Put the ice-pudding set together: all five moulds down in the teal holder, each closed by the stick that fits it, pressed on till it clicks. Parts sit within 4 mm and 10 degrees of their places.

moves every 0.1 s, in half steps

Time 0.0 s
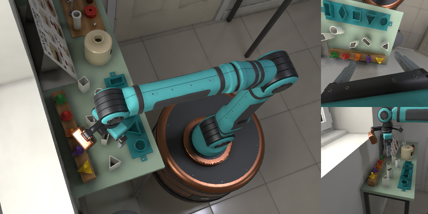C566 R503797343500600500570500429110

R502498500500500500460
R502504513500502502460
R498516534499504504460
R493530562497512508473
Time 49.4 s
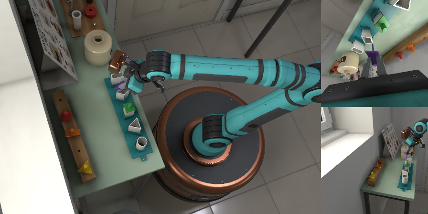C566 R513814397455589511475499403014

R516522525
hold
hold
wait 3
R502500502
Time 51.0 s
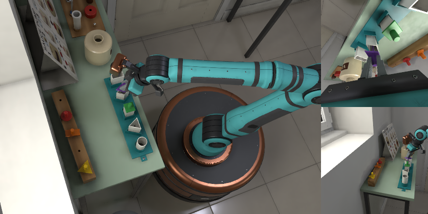C566 R514826399456589512473500404014

R502532500
R502522500
R502516502
R502510502
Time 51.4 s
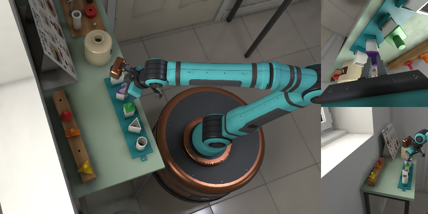C566 R514831399456589512473500404014

R502506500
hold
hold
hold
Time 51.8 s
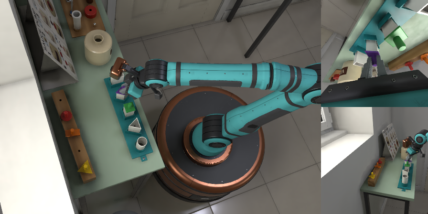C566 R514831399456589513473500404014

R500502502500502500519
R500498502
hold
R502490500
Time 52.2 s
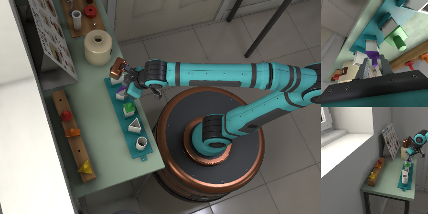C566 R514831399456589513472501404033

R504472501
R498448498
R472436485500496502500
R439442465500494502500
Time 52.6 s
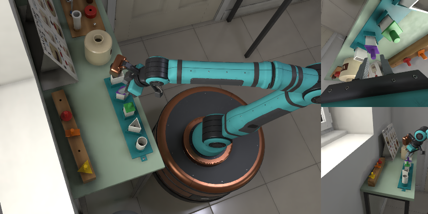C566 R514826399456589513472500404033

R408464449500492502500
R393482438500490502500
R388496435499488504500
R386498433499488506500
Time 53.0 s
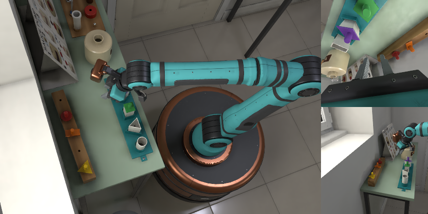C566 R495820388454588511478500402033

R386496433499488506500
R388500433501486506500
R393514440501488506500
R404530448499488506500
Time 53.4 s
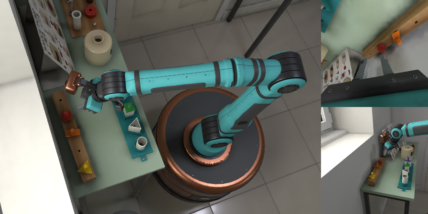C566 R475821377451587507486501401033

R429540465499490504500
R458540482
R485526495500496502500
hold
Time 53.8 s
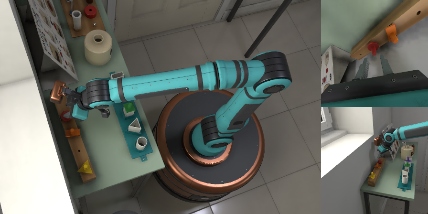C566 R464828372450586505490500400033

hold
hold
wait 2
R504496499
hold
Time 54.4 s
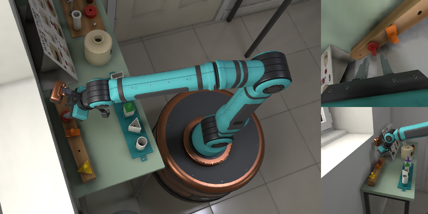C566 R464828372449586505491500400033

hold
hold
R496518499
R492538501
R488552500500500502500
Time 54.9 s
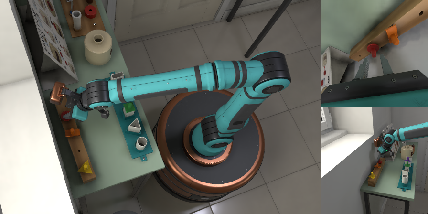C566 R464831372449586505491500400033

R490548500
R494530499
hold
R502500500
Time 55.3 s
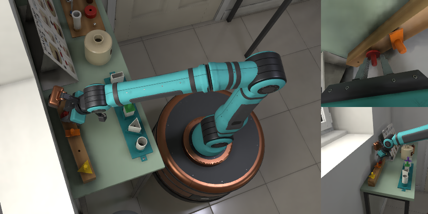C566 R462838372449586505491500400033

hold
hold
R502496500500500500474
hold
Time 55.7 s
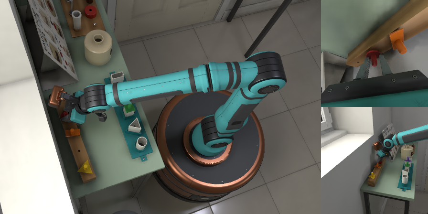C566 R462838372449586504491500400029

hold
hold
R502494500
R504474501
R504450501
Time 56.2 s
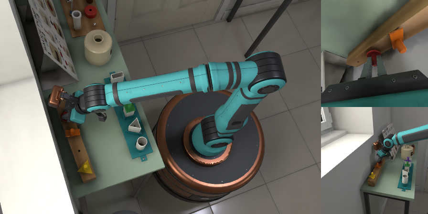C566 R462837372449586505491500400014

R504416499
R507396497
R528394491
R556410484500498500500
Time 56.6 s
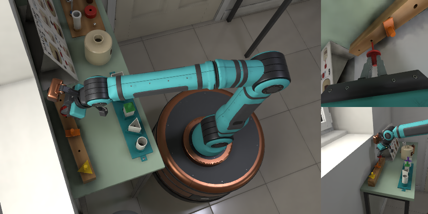C566 R462823372449586505491500400014

R588442473500496500500
R608472467500494500500
R617492462500494498500
R619496462500494498500
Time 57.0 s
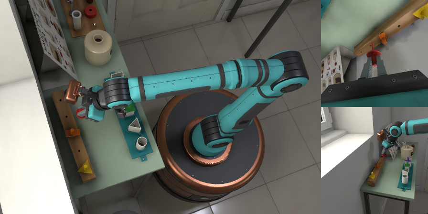C566 R477814367448585504493500400014

R619498462
R619498462500494500500
R621498463500494500500
R621498461498494500500
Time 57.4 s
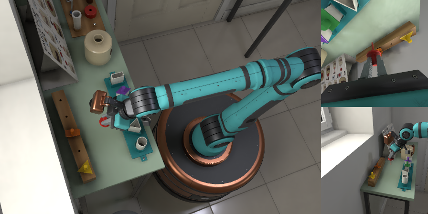C566 R501814359448585502497501400014

R619498460498494498500
R617498462498494498500
R612500463500494498500
R605504468500494500500
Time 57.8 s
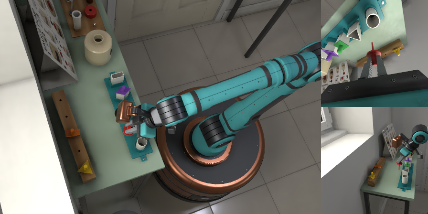C566 R522814352448586500500501400014

R582510474
R554514483
R526512490498498498500
R511506496
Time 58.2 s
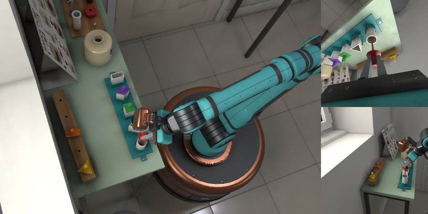C566 R533816348448585499502501400014

hold
hold
R500498502
R500500502
R500512502
